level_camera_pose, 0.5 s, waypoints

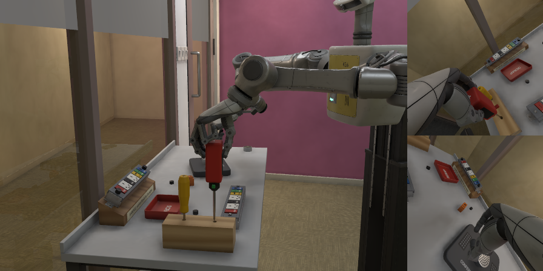R 68 393 1630, -4 99 13, -94 0 -35, 8, tips 17 33 122, 19 68 124, 7 47 80, -11 43 71. L 22 261 1018, -2 100 0, 99 2 -16, 36, tips 14 -23 134, 25 -76 135, 7 -76 136, -11 -47 60. Base. Camera 1325, 0 21 98, 100 2 0
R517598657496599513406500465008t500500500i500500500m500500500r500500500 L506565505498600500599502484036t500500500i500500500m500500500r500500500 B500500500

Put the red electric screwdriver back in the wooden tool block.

R517598658496599513406500465008 L506574505498600500599502484021t504472492i499513496m499514495r500501500
